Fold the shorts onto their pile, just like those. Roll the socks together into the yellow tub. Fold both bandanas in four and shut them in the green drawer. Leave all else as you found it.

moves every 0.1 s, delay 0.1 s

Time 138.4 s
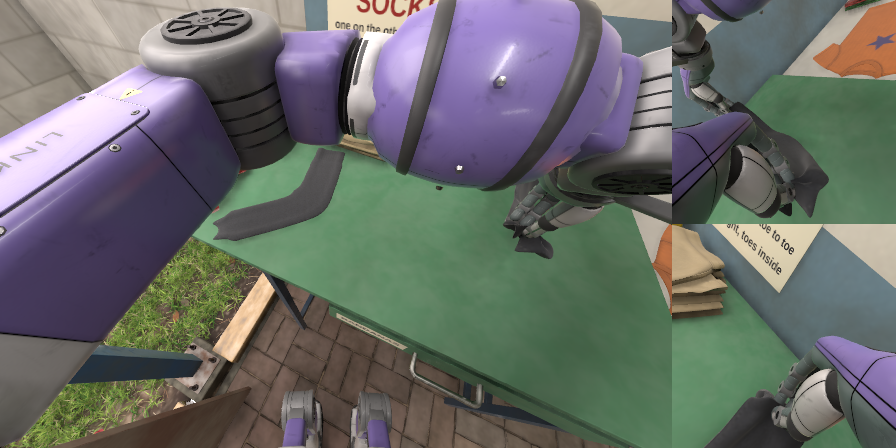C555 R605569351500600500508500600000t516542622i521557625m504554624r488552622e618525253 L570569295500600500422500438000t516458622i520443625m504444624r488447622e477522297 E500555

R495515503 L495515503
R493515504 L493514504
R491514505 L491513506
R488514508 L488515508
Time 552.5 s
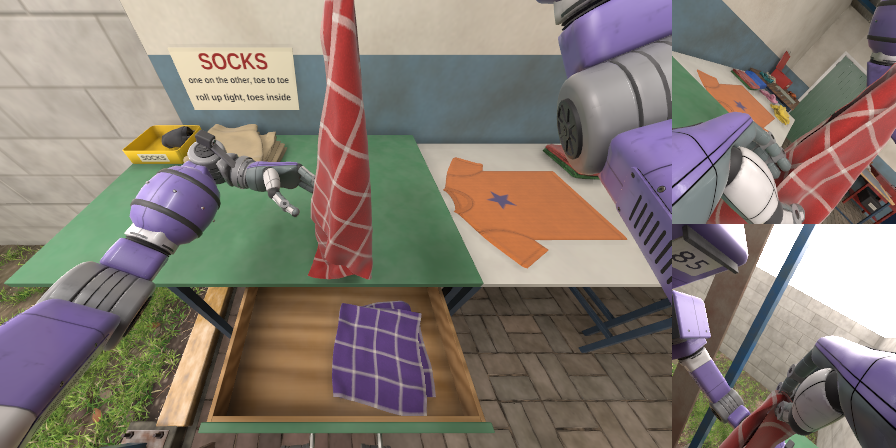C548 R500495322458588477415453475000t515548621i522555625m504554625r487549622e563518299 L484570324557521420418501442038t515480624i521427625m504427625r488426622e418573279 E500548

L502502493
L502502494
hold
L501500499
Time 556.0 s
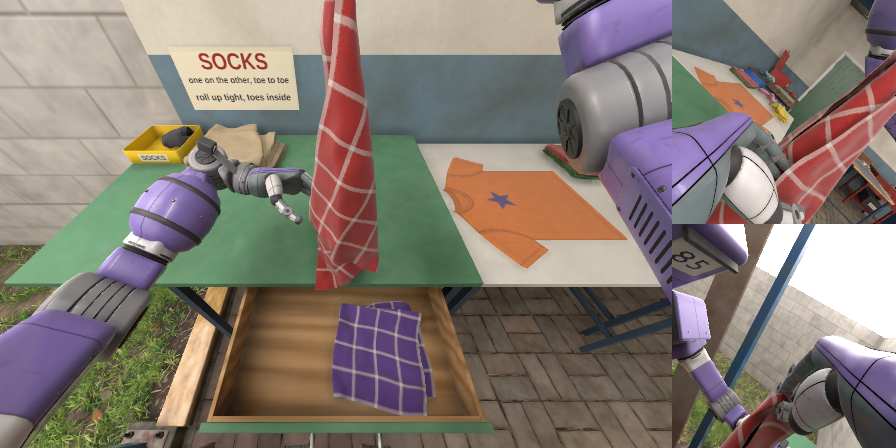C548 R500495322458588477415453475000t515548621i522555625m504554625r487549622e563518299 L486571321557521420418501442038t515479624i521427625m504427625r488428622e417576277 E500548

L502502498t500496500i500504500m500504500r500505500
L502502498i500504500m500504500
Lt500495500i500506500m500504500r500505500
L502501499t500497500m500504500r500505500
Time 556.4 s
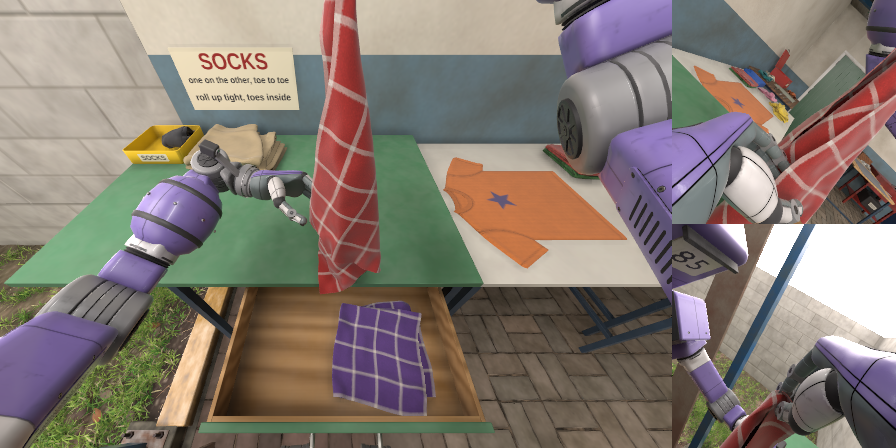C548 R500495322458588477415453475000t515548621i522555625m504554625r487549622e563518299 L487571320557521420418500442028t515475624i521432625m504432625r488434622e417576276 E500548

Lt500495500i500504500m500504500r500505500
L501501499t500497500i500504500m500504500r500504500
Lt500497500i500504500m500504500
L500500499t499497500i500504500m500505500
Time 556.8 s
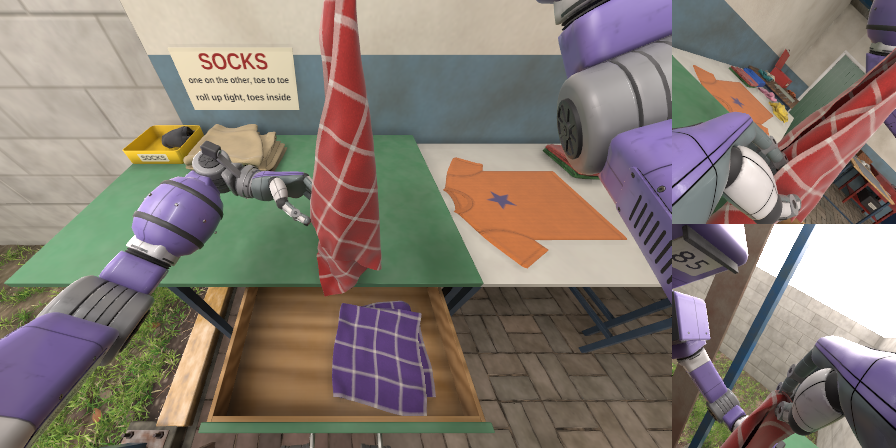C548 R500495322458588477415453475000t515548621i522555625m504554625r487549622e563518299 L487572320557521420418500442018t516470624i521437625m504437625r488440622e417577276 E500548

Lt499497500
Lt500497500m500501500r500502500
Lt501489497i500506498m500503499r500505500
Lt502482494i500511496m500505498r500505500
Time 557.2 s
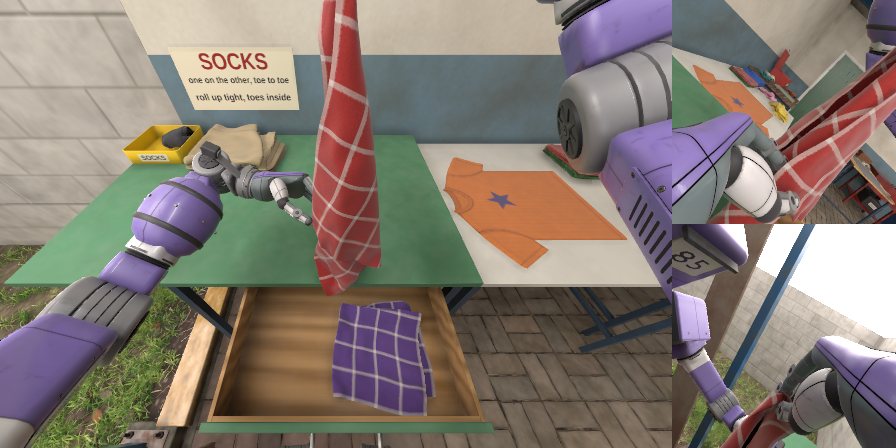C548 R500495322458588477415453475000t515548621i522555625m504554625r487549622e563518299 L487572320557521420418501442010t515466624i521441625m504441625r488441622e417577276 E500548

Lt502480492i500512496m500507498r500504500
Lt503479490i499513495m500507497
Lt504476487i499516493m500506497r500502500
L501500499t505474486i499518492m501507497r500502500
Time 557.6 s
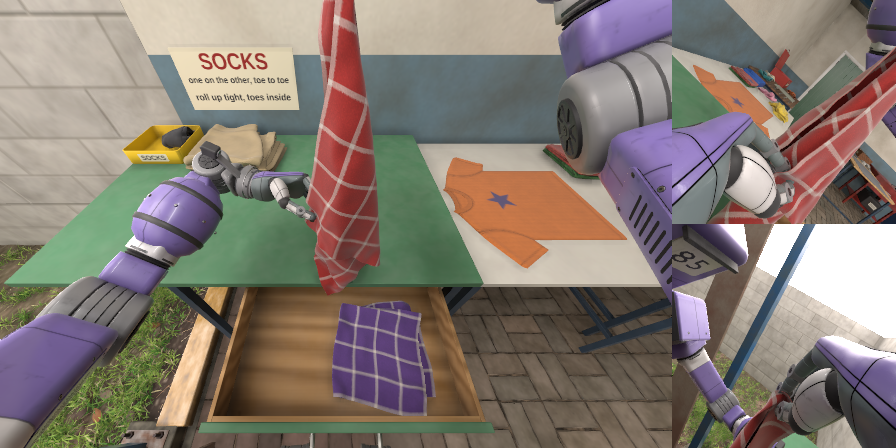C548 R500495322458588477415453475000t515548621i522555625m504554625r487549622e563518299 L487572320557521420418500442000t515456621i521445624m504446623r488446622e417577276 E500548

Lt505473485i498519491m501507497r500502500
Li498520491m501507497r500502500
Lt505473485i499521491m500508497r500502500
hold
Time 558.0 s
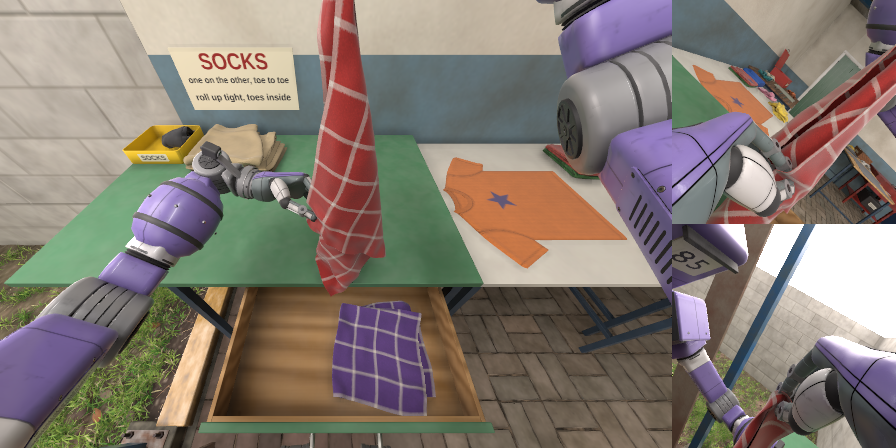C548 R500495322458588477415453475000t515548621i522555625m504554625r487549622e563518299 L488572319557521420418501442000t516455621i523445625m504448623r488448622e417577276 E500548

Lt504472484i497521490r500502500
Li498522490m501508497
Lt505471484
Lm501508496r500501500
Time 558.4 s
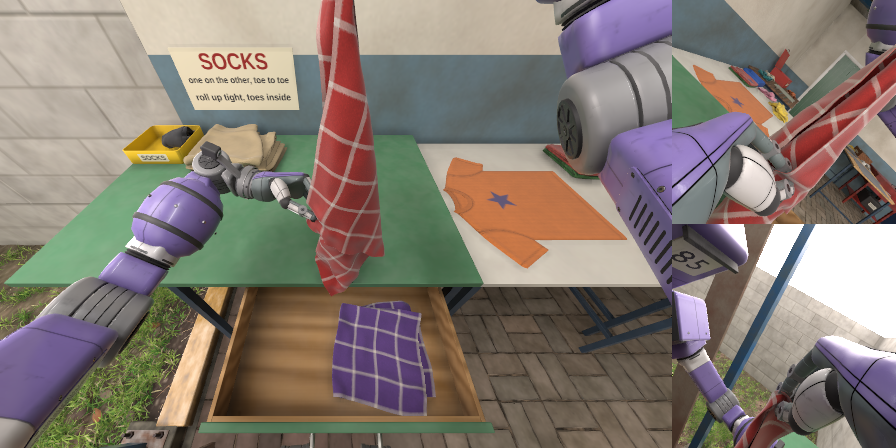C548 R500495322458588477415453475000t515548621i522555625m504554625r487549622e563518299 L488572319557521420418501442000t515455622i521446625m504449624r487451622e417577276 E500548

Lt505470483i498523489m501508496r500502500
hold
Lm501509496
hold
L495499501500497500500t505469482i498524488
L488496502500492501500
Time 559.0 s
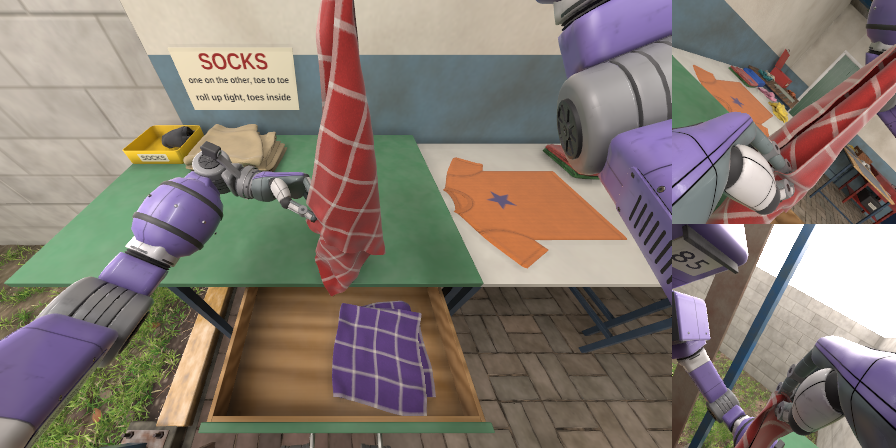C548 R500495322458588477415453475000t515548621i522555625m504554625r487549622e563518299 L488572319557521420418501442000t514455622i521446626m503450624r487453622e417577276 E500548

L483495502501489501500
L481494502501488501500
L481494502501489501500
L483495503500489501500
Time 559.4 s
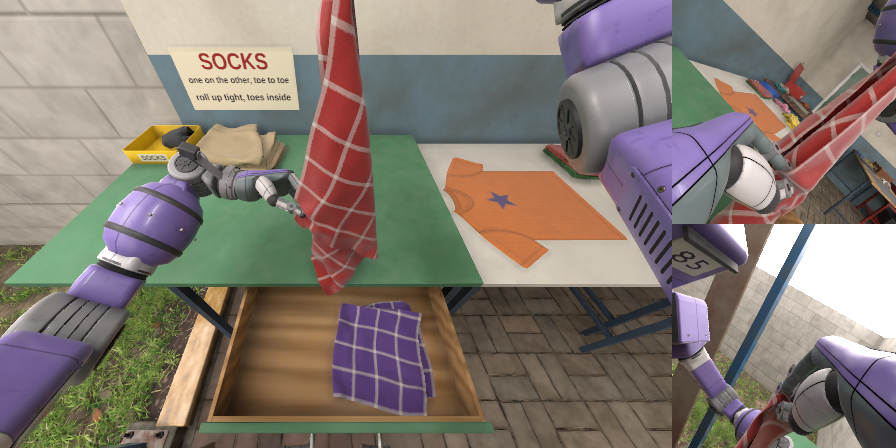C548 R500495322458588477415453475000t515548621i522555625m504554625r487549622e563518299 L482570321567522430428500431000t515455622i522446626m503451624r487453622e410578270 E500548

L483495503500488500500
L482495502501488500500e480497482
L482495502501489501500
L482494503501489501500
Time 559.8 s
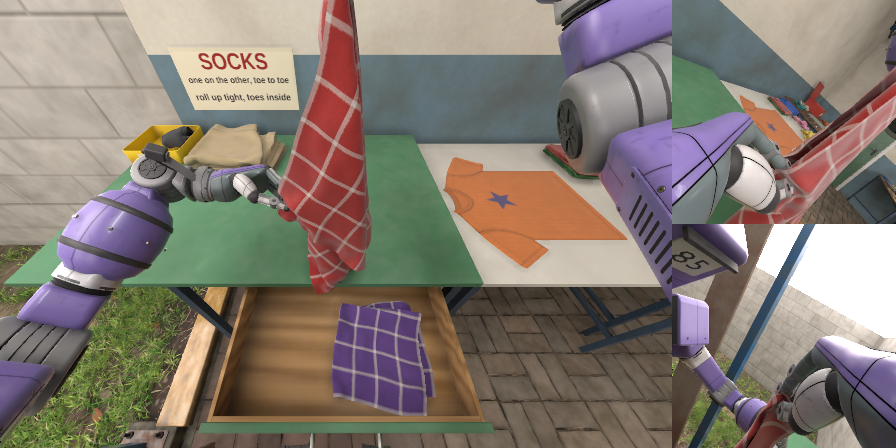C548 R500495322458588477415453475000t515548621i522555625m504554625r487549622e563518299 L474567322578524443441500419000t515455622i522446626m503451624r488453622e402577262 E500548

L483495502501489501500
L483495502500489501500
L487496501500492500500
L494498501
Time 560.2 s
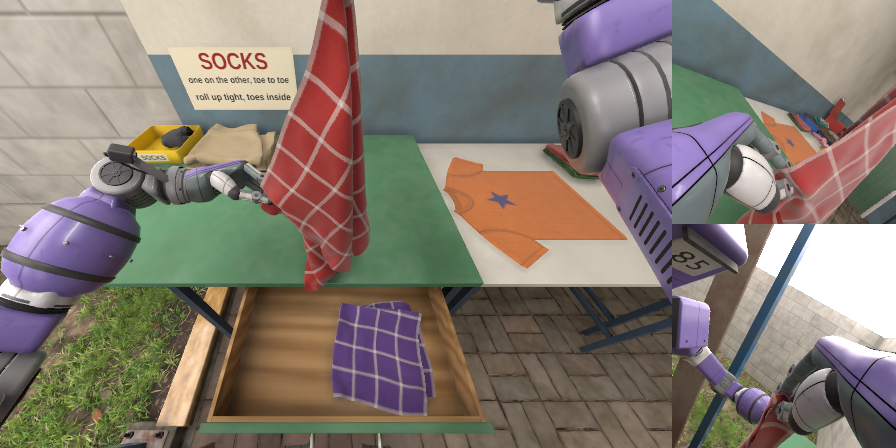C548 R500495322458588477415453475000t515548621i522555625m504554625r487549622e563518299 L467565324586526457455500411000t515455622i522446626m503451624r488453622e395575255 E500548

L499500501500499500500
hold
hold
hold
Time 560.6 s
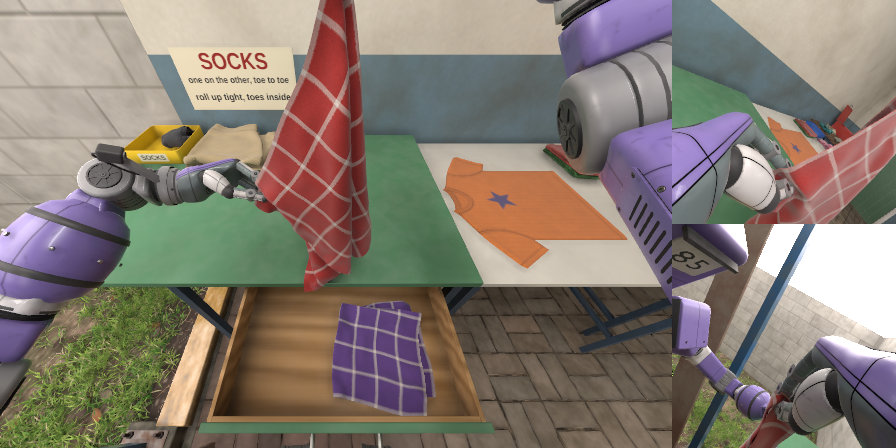C548 R500495322458588477415453475000t515548621i522555625m504554625r487549622e562518299 L466564324588526460458500409000t514455622i522446626m503451624r487453622e393575253 E500548

hold
hold
hold
hold
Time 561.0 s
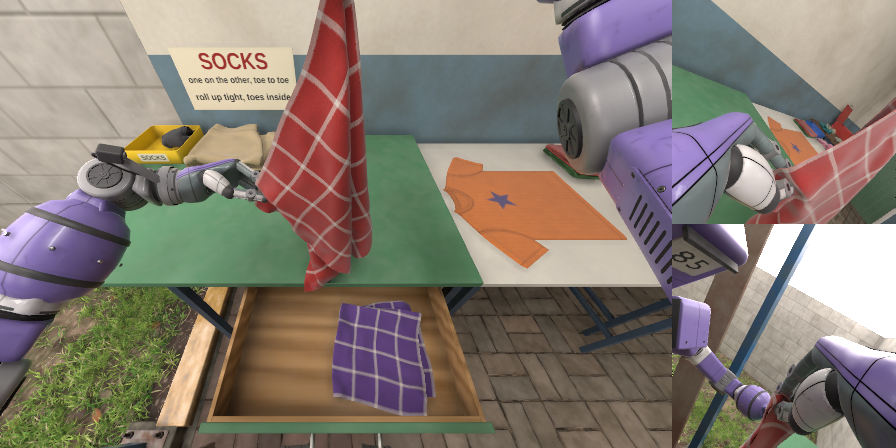C548 R500495322458588477415453475000t515548621i522555625m504554625r487549622e563518299 L466564324588526460458500409000t514455622i522446626m503451624r488453622e393575253 E500548

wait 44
R505501500500504500500 L496496500503500502500
R509503500500508500500 L491493500506499505500
R511504499499509500500 L490491500507499506500
R511504499499509500500 L490490500507499506500
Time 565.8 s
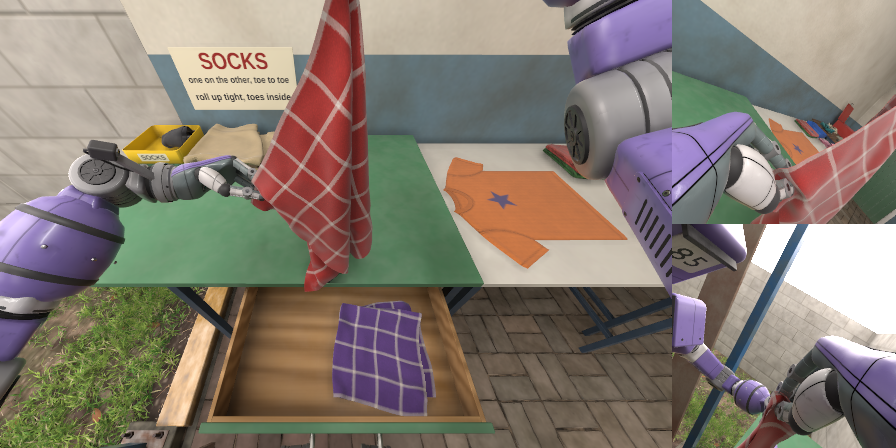C548 R502496322457588480414453480000t515548621i522555625m504554625r487549622e566520298 L464563324587531462459503409000t515455622i522446626m503451624r488453622e392573253 E500548

R511504500499510500500 L490490500508500506500
R510505500499509500500 L491490499507500506500
R511505499500509500500 L492489500507499506500
R511505499500509500500 L493489500507499506500
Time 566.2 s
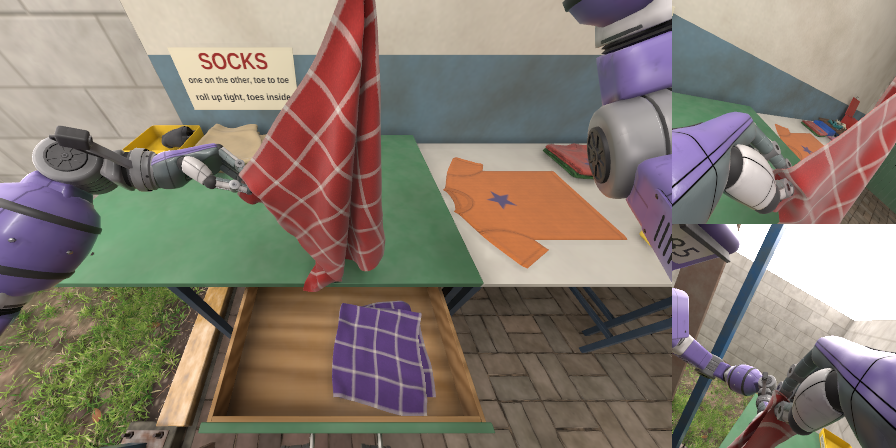C548 R506498322455588485412453493000t515548621i522555625m504554625r487549622e574524296 L459559324584543466459509409000t515454622i522446626m503451624r487453622e389569253 E500548

R511504499499509500500 L494489499507500506500
R511504499499510500500 L495489499507500506500
R511505499499510500500 L496488500507499506500
R511505499499509500500 L497488499507499506500
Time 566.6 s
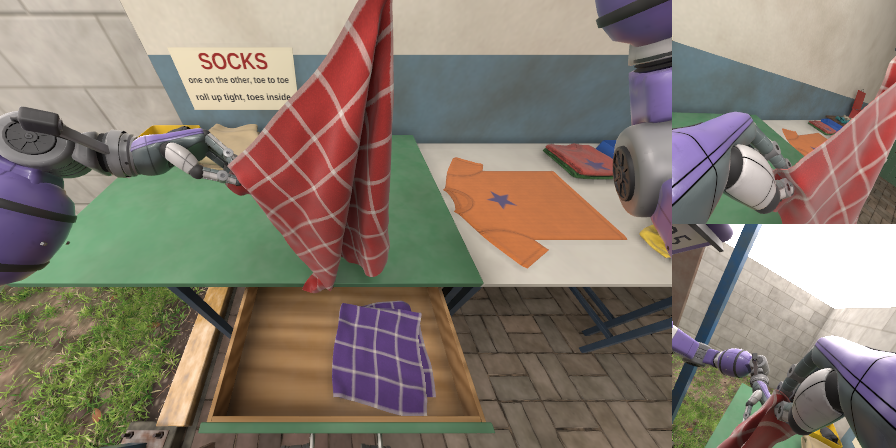C548 R511500322453588492412453507000t515548621i522555626m504554625r487549622e582528292 L456555325580554472459515410000t515454622i522446626m503451624r488453622e387565253 E500548

R511505499500509499500 L498487499507499506500
R511505499500509500500 L499486499507500506500
R512505499499509500500 L499487499507500506500
R512505499499510500500 L499486498508499506500
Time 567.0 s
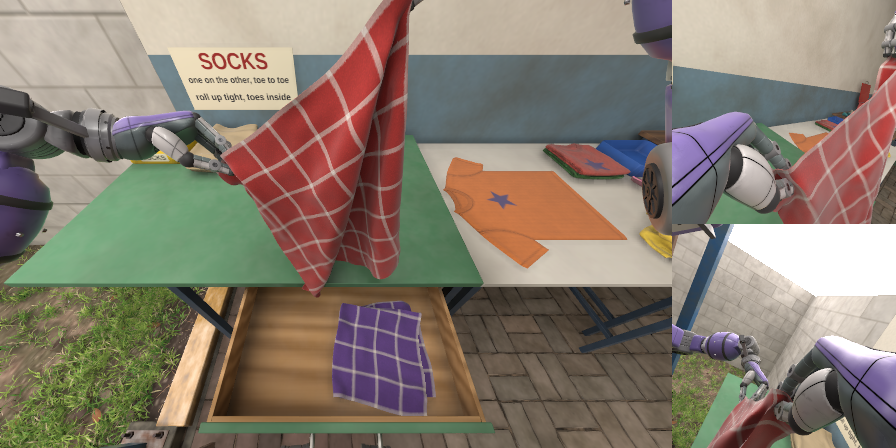C548 R516502322453588498413454519000t515548621i522555626m504554625r487549622e588531288 L455550325574564479458521412000t515454622i522446626m503451624r488453622e385561253 E500548

R512506499499510500500 L499485498508499506500
R512506499500510500500 L500484498507500506500
R512506499500509500500 L500485499506500506500
R512506499499509500500 L500485498507499506500
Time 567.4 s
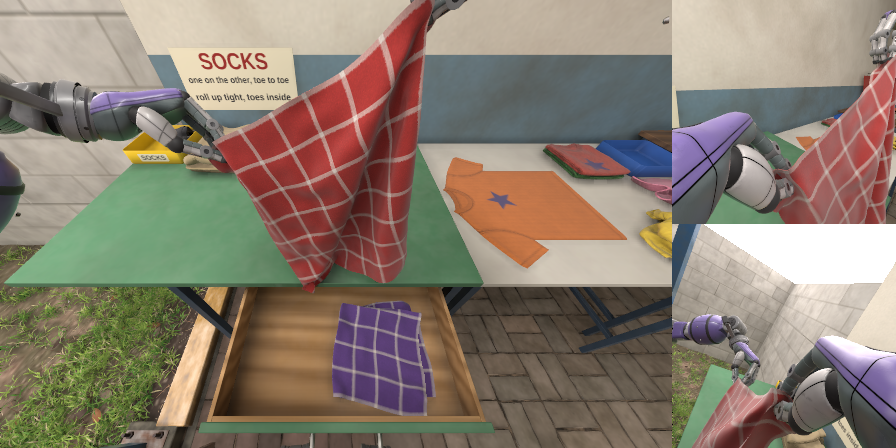C548 R521505322453588504417454532000t516548621i522555626m504554625r487549622e595533283 L455543324568572488456527414000t515454622i522445626m503451624r487453622e383557254 E500548

R511505499499510500500 L500484498508499506500
R511505499499510499500e515500485 L500484497507500506500
R510506499500509499500 L500485497507500506500
R510506499500509500500 L500484498507499506500
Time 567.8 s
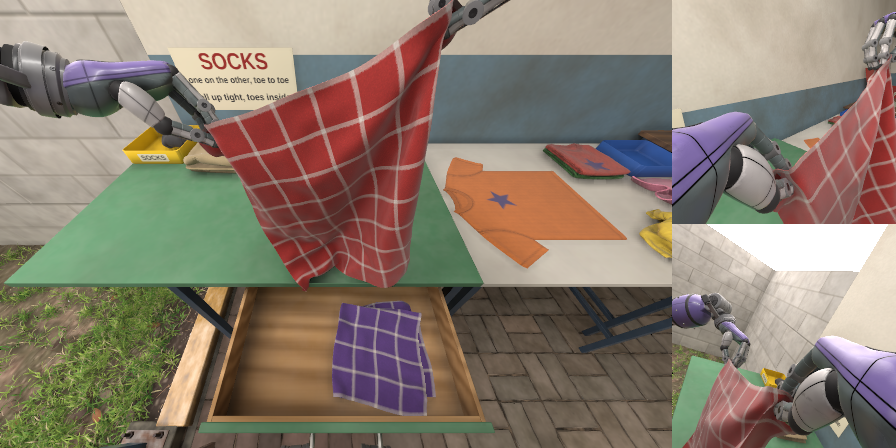C548 R526508322454588510423455545000t516548621i522556626m504554625r487549622e601534277 L455537324561579497454532417000t515454622i522445626m503451624r487453622e382553256 E500548

R509506498499509500500 L501485498507499506500
R509505498499509500500 L502484497507500505500
R509505498500509500500 L502484497507500505500
R509506499500509500500 L502484497507499506500
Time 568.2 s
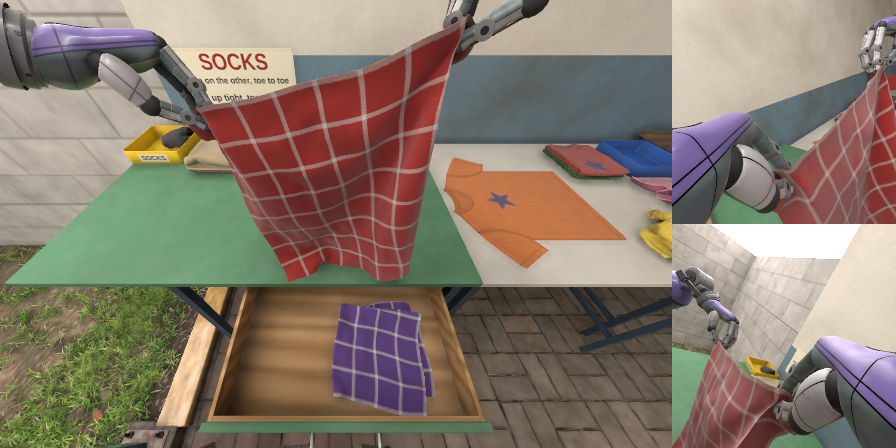C548 R530510321456588516429455555000t516548622i522556626m504554625r487549622e606535272 L455531323554584506452537420000t515454622i522445626m503451624r488453622e382549258 E500548

R508506498499509500500 L503484497506499506500
R507505498499509500500 L504484497506500505500
R507505498500508500500 L504484496507500505500
R507505497500508500500 L504484496507499506500
